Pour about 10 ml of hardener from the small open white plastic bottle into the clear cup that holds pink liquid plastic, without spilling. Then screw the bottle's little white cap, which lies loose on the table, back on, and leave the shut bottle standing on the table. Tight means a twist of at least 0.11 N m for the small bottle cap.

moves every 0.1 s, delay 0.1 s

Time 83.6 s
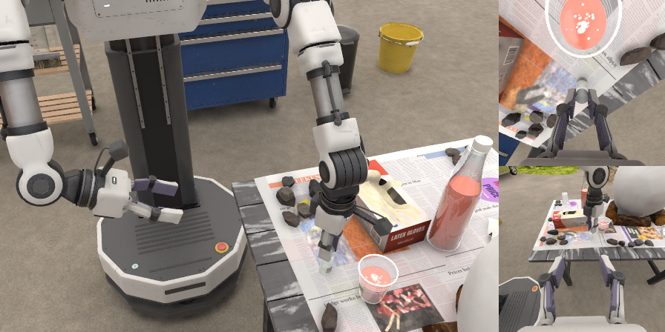C540 R464645399589542520522499403060e403555429 L539683402500600500443500418021e521574458

R499499501 L499498502500500500510
L499498502500500500508
hold
L499499501
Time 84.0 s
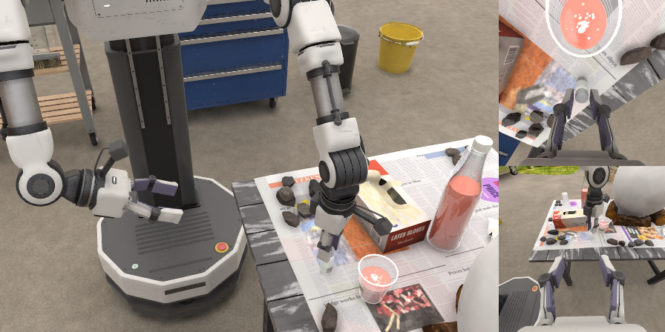C540 R464645399589542520522499403060e403555429 L539682402500600500443500418031e521574458

L499494501500500500521
L499482501
L499470502497500499500
L499462504492500497500
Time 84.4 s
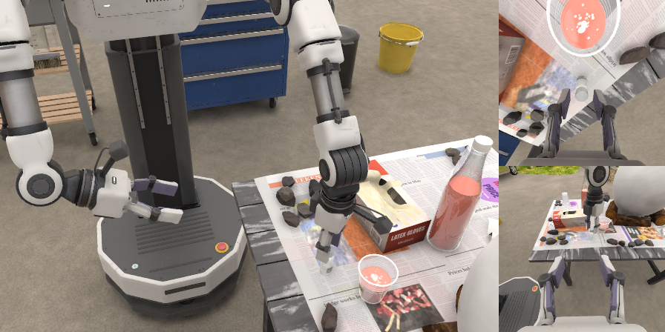C540 R464645399589542520522499403060e403555429 L539680402500600501443500418049e521572458

L498462507489500496500
L497466510488500496500
L496475509491500497500
L497486506
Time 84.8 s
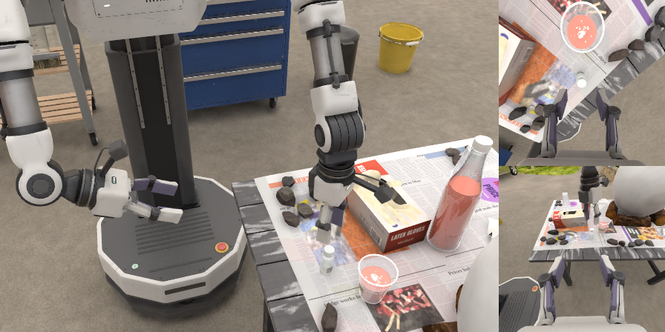C540 R464645399589542520522499403060e403555429 L538667404504599488443492418050e521553460

hold
hold
hold
hold
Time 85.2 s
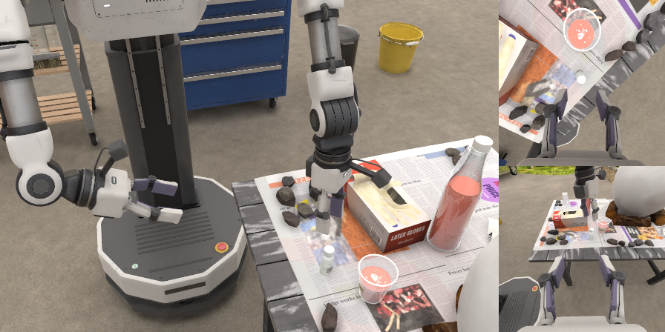C540 R464645399589542520522499403060e403555429 L538664405505599484443490419050e521548461

hold
hold
hold
hold
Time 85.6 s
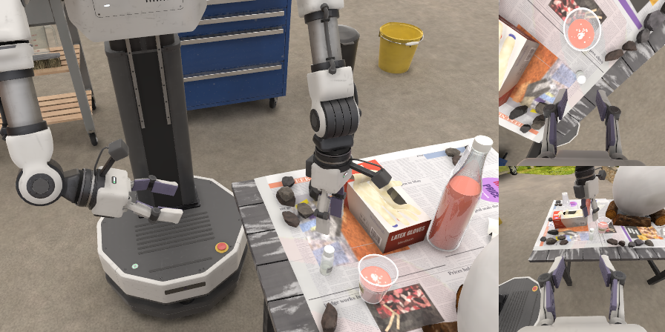C540 R464645399589542520522499403060e403555429 L538664405505599484443490419050e521548461

hold
hold
hold
hold
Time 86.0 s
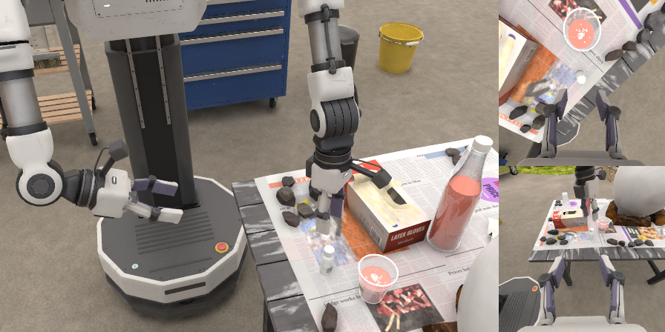C540 R464645399589542520522499403060e403555429 L538664405505599484443490419050e521548461

hold
hold
hold
hold
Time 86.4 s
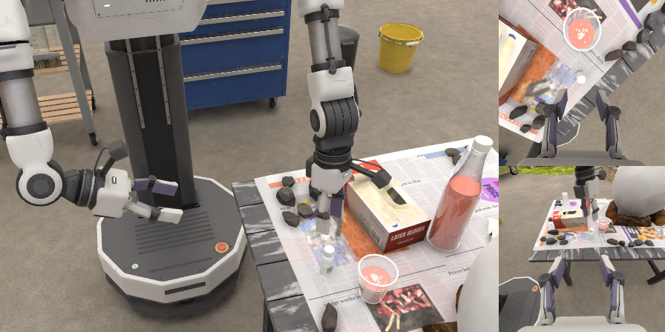C540 R464645399589542520522499403060e403555429 L538664405505599484443490419050e521548461

hold
hold
hold
hold
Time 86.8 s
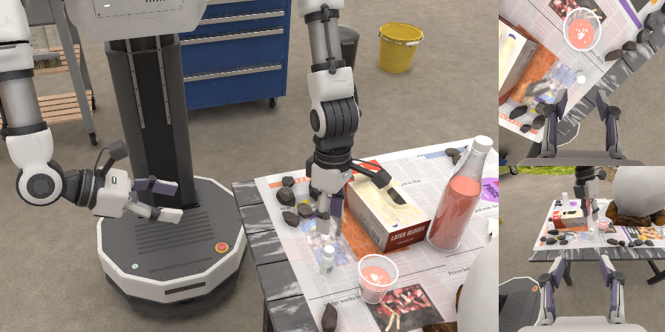C540 R464645399589542520522499403060e403555429 L538664405505599484443490419050e521548461

done
